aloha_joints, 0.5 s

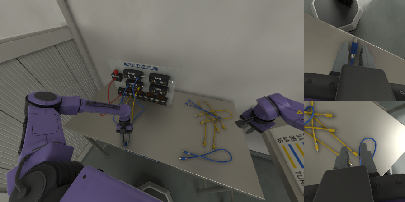R joints 135 53 39 105 71 85 -117, 534 -333 222, 19 -20 -96, -71 -70 0, 25. L joints 104 62 42 109 -40 -86 -105, 323 282 33, -52 -16 -84, -30 96 0, 25. Torso joints 825. Base. Head 20 46. Camera 126 28 693, 65 24 -72, 34 -94 0
[1.815, 1.076, 0.729, 1.909, -0.697, -1.506, -1.836, 0.26, 2.361, 0.925, 0.687, 1.836, 1.241, 1.488, -2.049, 0.27, 0.825, 0.000, 0.000, 0.000, 0.349, 0.801]

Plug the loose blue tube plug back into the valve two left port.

[1.777, 1.056, 0.729, 1.884, -0.717, -1.466, -1.863, 0.26, 2.361, 0.925, 0.687, 1.836, 1.240, 1.488, -2.049, 0.27, 0.825, 0.000, 0.000, 0.000, 0.346, 0.802]
